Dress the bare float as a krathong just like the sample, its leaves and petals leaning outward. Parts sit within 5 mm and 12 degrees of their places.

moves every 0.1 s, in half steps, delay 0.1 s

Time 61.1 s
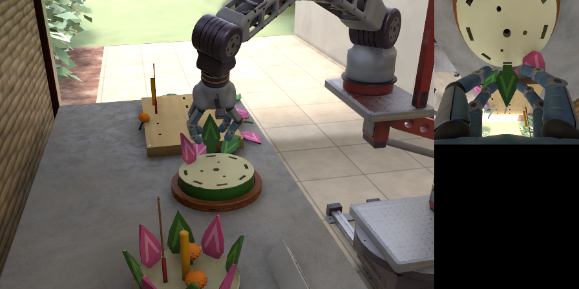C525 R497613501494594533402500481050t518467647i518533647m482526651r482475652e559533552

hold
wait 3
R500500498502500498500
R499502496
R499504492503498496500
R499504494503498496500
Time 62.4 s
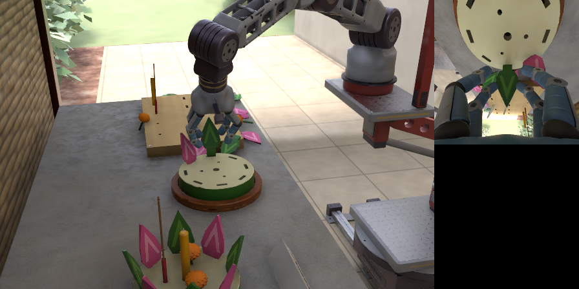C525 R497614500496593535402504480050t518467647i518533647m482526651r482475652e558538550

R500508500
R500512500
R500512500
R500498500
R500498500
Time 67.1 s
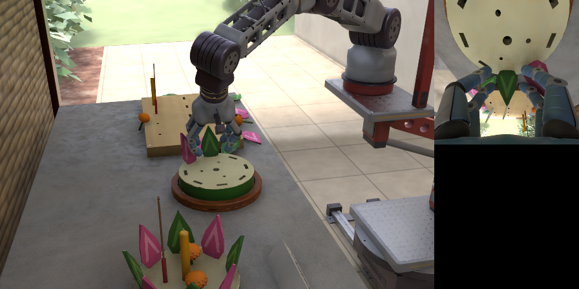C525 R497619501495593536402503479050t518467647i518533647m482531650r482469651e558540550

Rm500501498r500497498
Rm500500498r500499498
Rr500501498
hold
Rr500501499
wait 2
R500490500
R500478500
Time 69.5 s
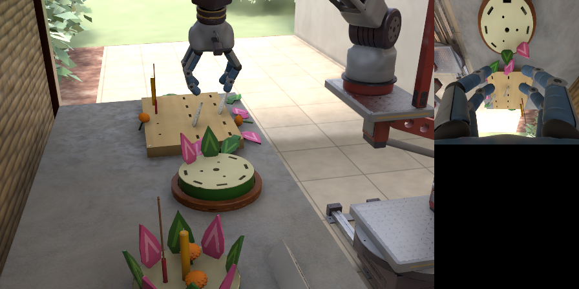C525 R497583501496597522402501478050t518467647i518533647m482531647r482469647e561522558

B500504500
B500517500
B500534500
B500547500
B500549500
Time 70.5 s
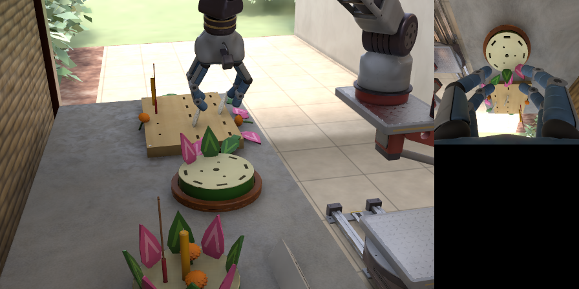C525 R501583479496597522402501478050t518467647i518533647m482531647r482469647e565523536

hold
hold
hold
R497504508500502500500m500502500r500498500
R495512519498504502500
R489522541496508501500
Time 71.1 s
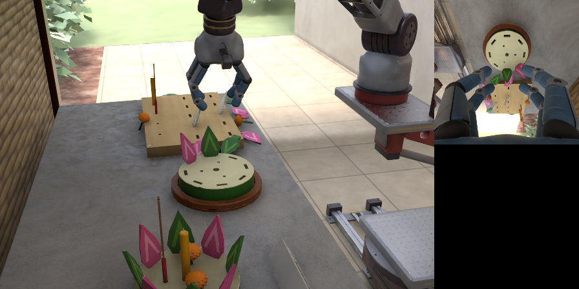C525 R500584480496598522402501480050t518467647i518533647m482532647r482468647e565521537

R486530561491512503500
R479544582488520502500
R479552596485528504500
R475562605481532503500
R475562607481534503500
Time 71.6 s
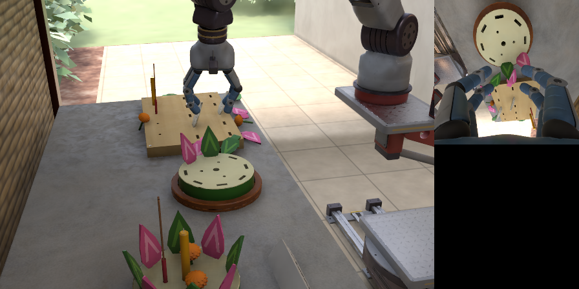C525 R496597503497599510400497501050t518467647i518533647m482532647r482467647e566506553

R473566605480536501500
R476566601482534499500
R477564594484530499500
R481558580488524500500
R484554560490518498500
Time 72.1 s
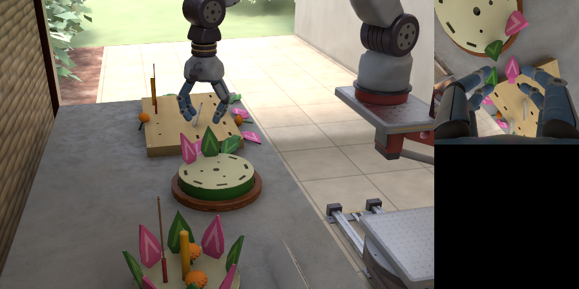C525 R491612524498600498403498526050t518467647i518533647m482532647r482467647e562501567

R489546543492512499500
R494534525496508499500
R498522514
R499512504500502500500
hold
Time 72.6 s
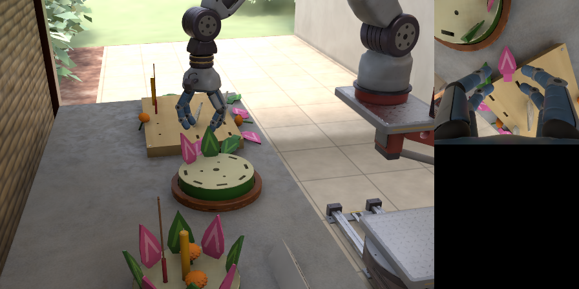C525 R489620530498600495405500533050t518467647i518533647m482532647r482467647e559502570

hold
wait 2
R497502491
R495506481498498502500
R491514466497496504500
R490516462497496506500
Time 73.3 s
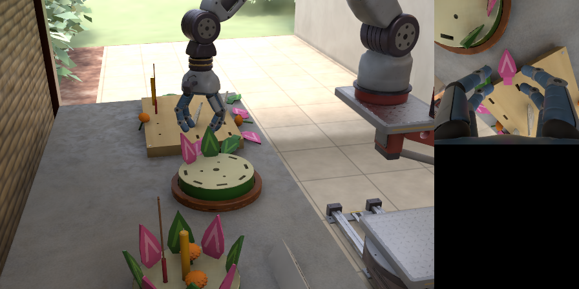C525 R488621527497600493405499532050t518467647i518533647m482532647r482467647e558504568

R491516466497496504500
R494508477
hold
R499502496
hold
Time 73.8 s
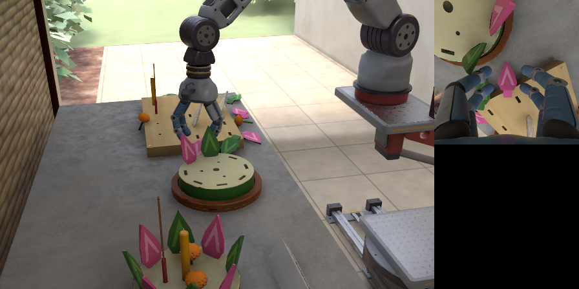C525 R487623522496600492405498530050t518467647i518533647m482532647r482467647e557506565

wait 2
R500508500500500502500
R500516500
R500528500500498502500
R500536502497498504500
R500538502
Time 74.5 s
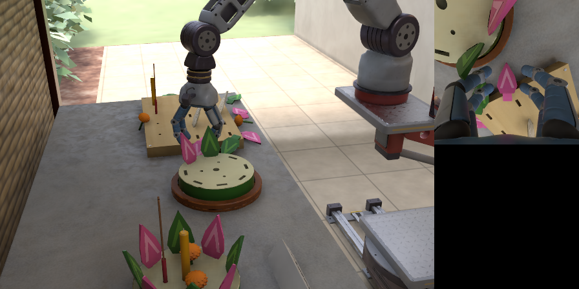C525 R487628522494599492404497529050t518467647i518533647m482532647r482467647e556508565

R500534500
R500526498
R500516500
hold
hold
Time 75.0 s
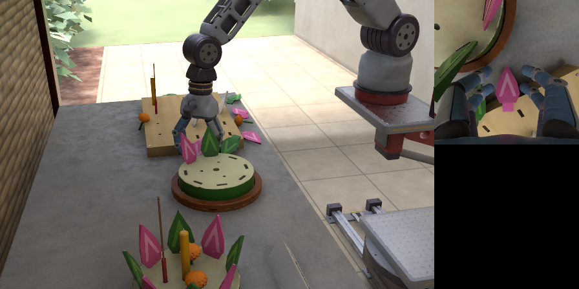C525 R487634522493599491404496529050t518467647i518533647m482532647r482467647e554510564

hold
Rm500490500r500508500
Rm500491502r500509502
Rm500491502r500509502
Rm500491502r500509502
Rm500489501r500511501
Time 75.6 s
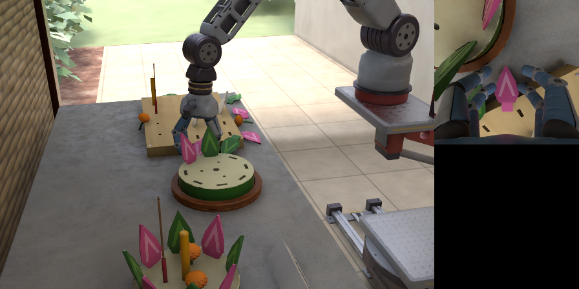C525 R487633522493599491404496529050t518467647i518533647m482527650r482472650e554510564

Rm500487499r500513499
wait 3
R502498500
R502490500
R500480500
R500470500
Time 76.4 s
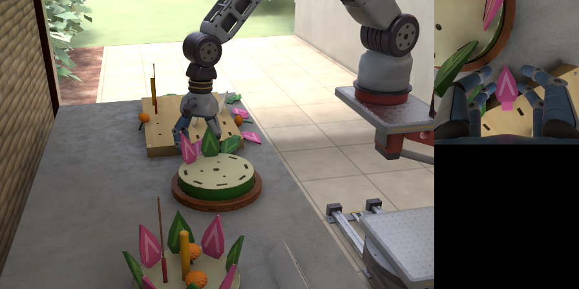C525 R487631522493599491404496529050t518467647i518533647m482526651r482472651e555509564

R500466500
R502466500
R509460508
R522448514500496498500
R542434513501488496500
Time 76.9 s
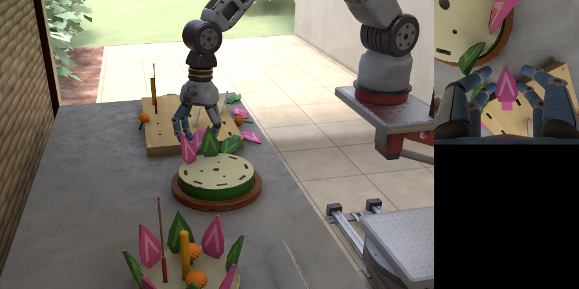C525 R488623523493599491404496529050t518467647i518533647m482526651r482472651e559503567

R560428504499478494500
R578432484497468493500
R587448465495462491500
R594466442496454489500
R597484426494450487500
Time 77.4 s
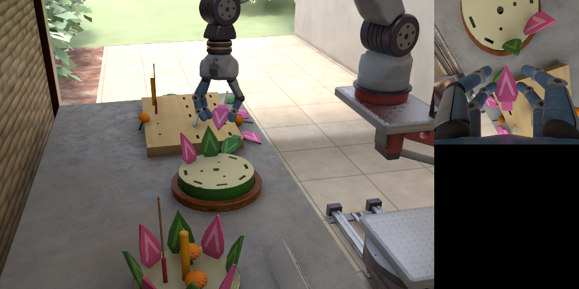C525 R506607519501599488400502505050t518467647i518533647m482526651r482472651e572493569

R595500414490446488500
R588512409488444488500
R580524404485444490500
R573532398483446489500
R567538397481446491500
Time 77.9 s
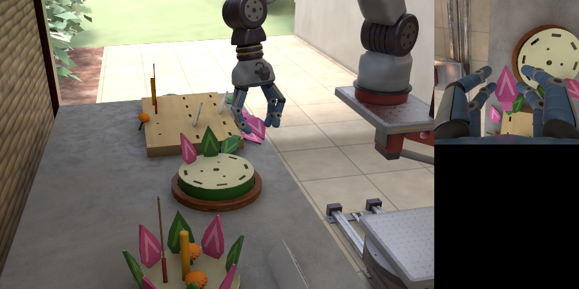C525 R528609496517597483409508459050t518467647i518533647m482526651r482472651e576496558

R562544394479448491500
R552552393479452491500
R542558391481456493500
R525562397483462495500
R509560406485470495500
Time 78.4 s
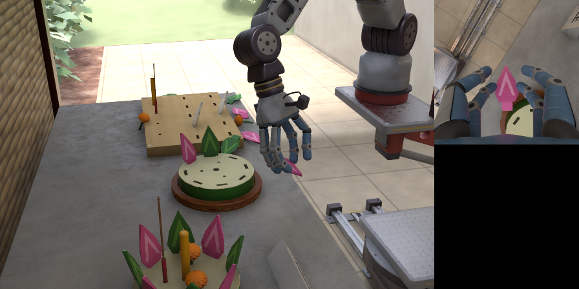C525 R541621470531592478435504424050t518467647i518533647m482526651r482472651e572511541

R492554426488482498500
R482544447494492499500
R484532471
R492524489
R498512498
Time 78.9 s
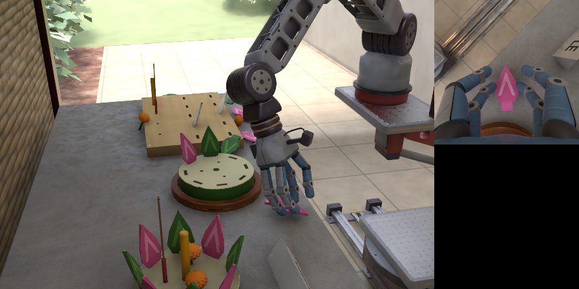C525 R539632455536591477444500417050t518467647i518533647m482526651r482472651e567525532

hold
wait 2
R500500500
hold
R500502500
R500504500
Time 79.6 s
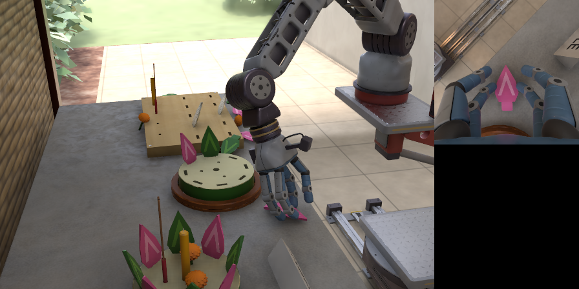C525 R539633455535591476444500417050t518467647i518533647m482526651r482472651e567526532

R500506500
R500506500
R500506500
R500506500
R500504500
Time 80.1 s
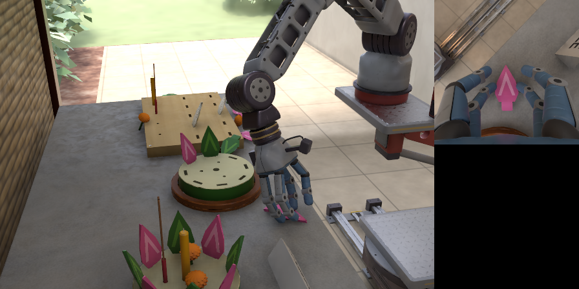C525 R539635455535591476444500417050t518467647i518533647m482526651r482472651e567526532

R500500500
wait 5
Rm500498500r500502500
Rm500507500r500497500
Rm500509500r500495500
Rm500509499r500495500
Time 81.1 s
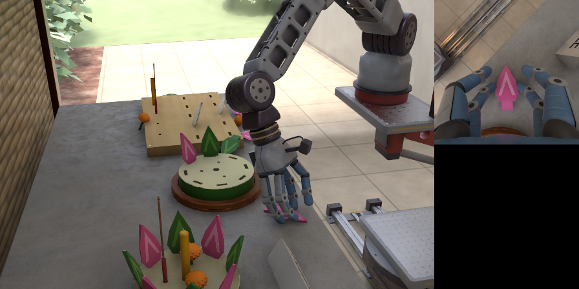C525 R539635455535591476444500417050t518467647i518533647m482531652r482470651e567526532

Rm500501500r500497500
Rm500496500r500499500
Rr500503500
Rm500496500r500505500
Rr500507500
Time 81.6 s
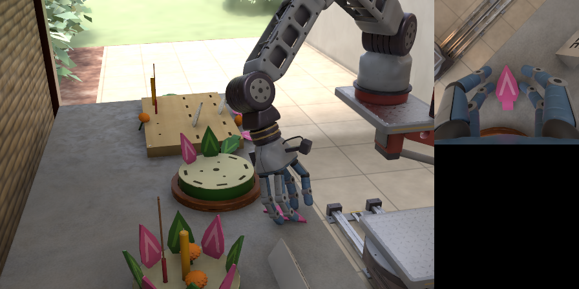C525 R539635455535591476444500417050t518467647i518533647m482531651r482469651e567526532

Rr500507500
hold
Rr500501500
Rr500498499
Rm500508500r500488500
Rm500513500r500484500
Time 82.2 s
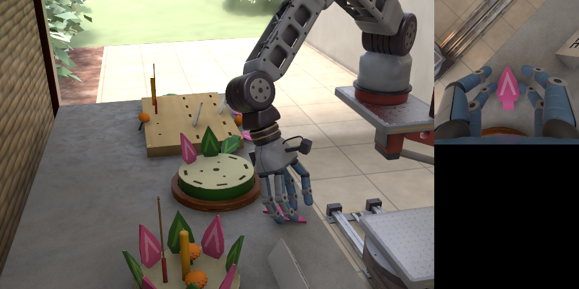C525 R539635455535591476444500417050t518467647i518533647m482530651r482472651e567526532

Rm500508500r500490500
Rm500501499r500499499
Rm500496499r500504499
Rm500498498r500503498
Rm500500497r500500497
hold
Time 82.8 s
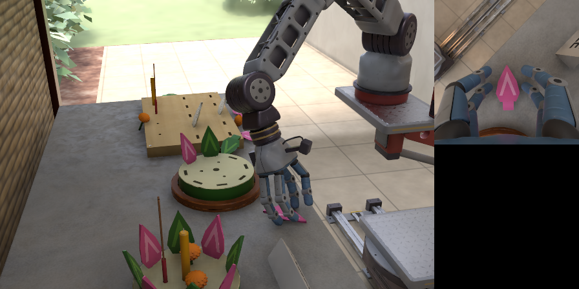C525 R539635455535591476444500417050t518467647i518533647m482537649r482464649e567526532

Rm500501498r500498498
hold
Rm500501499r500499499
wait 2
R500488502m500496500r500504500
R500478502500498502500t500503499i500496499m500495499r500505499
R500474500498486510500t500507498i500490498m500490498r500510498
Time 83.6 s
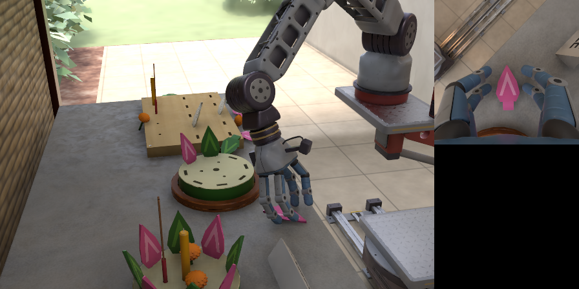C525 R539633455535591476444500417050t518467647i518533647m482536647r482464647e567525533

R502482498497472518500t500499500i500501500m500498500r500501500
R502486498496458526500i500504501r500499501
R500490498497448530500
R502492498501440533500
R502494498503438533500
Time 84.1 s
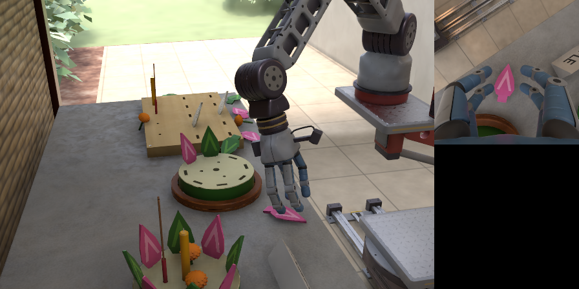C525 R539630455522596485480490403050t518467646i518533647m482533647r482467647e572521531

R502494498505436531500
R500494498507436530500
R500494498512436528500
R502494500514438529500
R502498500516436525500
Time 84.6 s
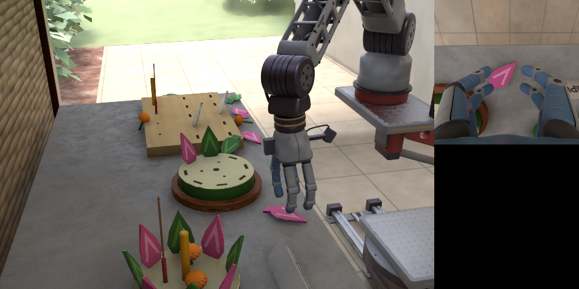C525 R538628455504600498531497405050t518467646i518533647m482533647r482467647e580520528

R502496500519436523500
R502498498521436520500
R502496498523438520500
R500496498527438519500
R500496498530438517500
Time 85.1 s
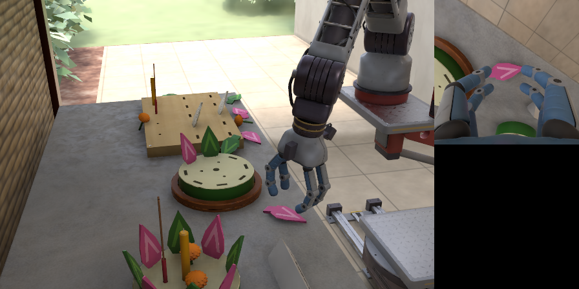C525 R538627456483598512575520437050t518467646i518533647m482533647r482467647e586521523

R502498500532440513500
R502498500534442514500
R502496500537442512500
R502498498539442510500
R500500500541444507500
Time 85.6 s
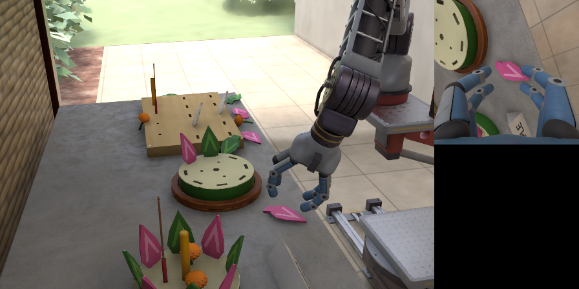C525 R538626456462589526591540497050t518467646i518533647m482533647r482467647e592526518

R500498500543446507500
R500496500546448505500
R502498500548450504500
R500498500550452502500
R500498502552454502500
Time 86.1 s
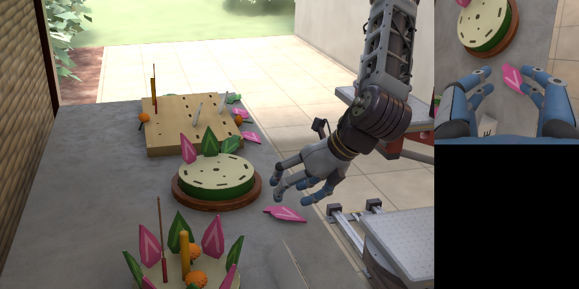C525 R537625457445574538579532552050t518467646i518533647m482533647r482467647e596533512

R500498500551458500500
R500498500547464499500
R500498502539472498500
R500500502533478499500
R500498502522486500500
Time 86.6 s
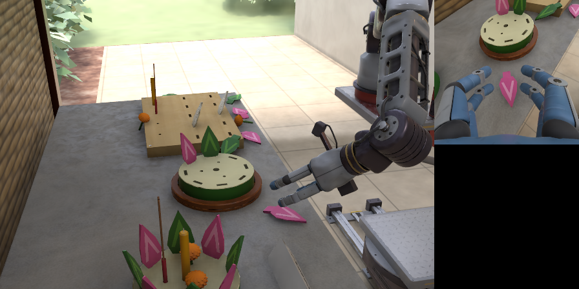C525 R537624457435561545561507579050t518467646i518533647m482533647r482467647e599540508

R500500500514492500500
hold
R498500500502498500500
hold
hold
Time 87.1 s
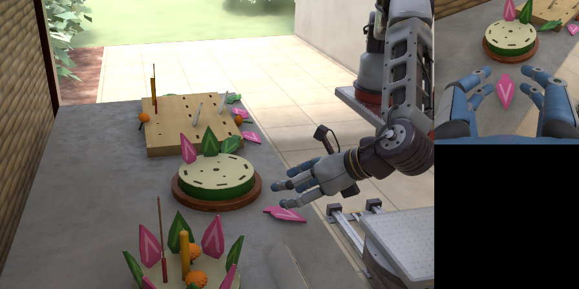C525 R536624457432557546556500583050t518467646i518533647m482533647r482467647e600541508

hold
R498508500
R496516499498498498500
R494528497496496497500
R494536497496496497500
R496540499
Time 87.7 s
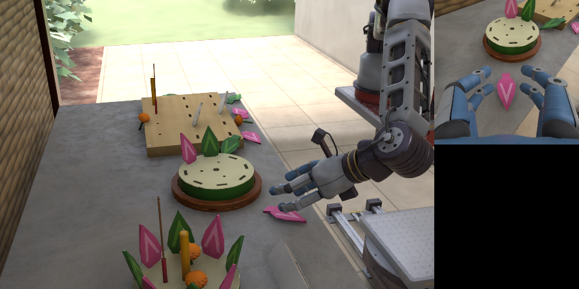C525 R536628457432558544555500584050t518467646i518533647m482533647r482467647e599543507

R498534500
R502524500
R502516500
R500506500
hold
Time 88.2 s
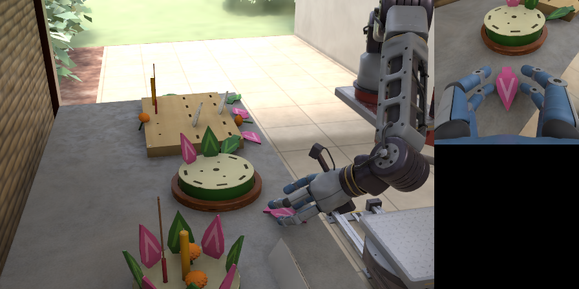C525 R536634457432559544554500584050t518467646i518533647m482533647r482467647e599546506

hold
hold
Rm500489501r500512501
Rm500491502r500509502
Rm500491502r500510502
Rm500489501r500511500
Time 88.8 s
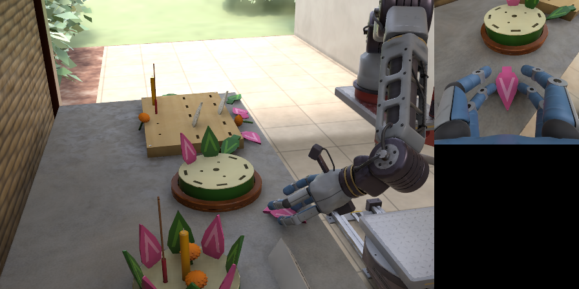C525 R535634457432559544554500584050t518467646i518533647m482527649r482473649e598546506

R500502500m500488500r500512499
Rm500486498r500514498
hold
hold
hold
R500492502
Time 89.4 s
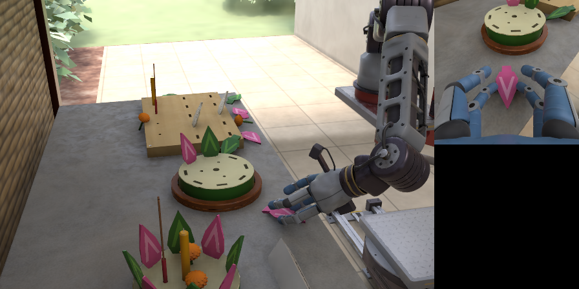C525 R536634457432559544554500584050t518467647i518533647m482526651r482475651e599546506

R500480502498502500500
R497468504487510504500
R495464505474522508500
R492460509462534512500m500498500
R490468511462536510500
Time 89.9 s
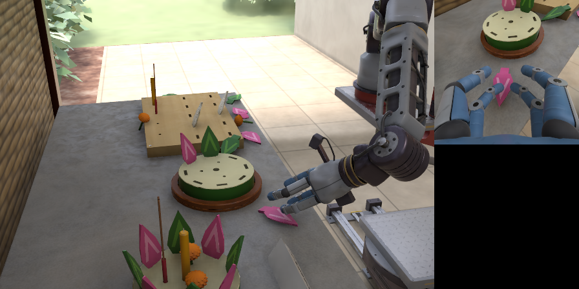C525 R535628457434561543562512578050t518467647i518533647m482513648r482488648e598539509

R495482507
hold
hold
hold
Rt500506500i500495500m500515498r500485499
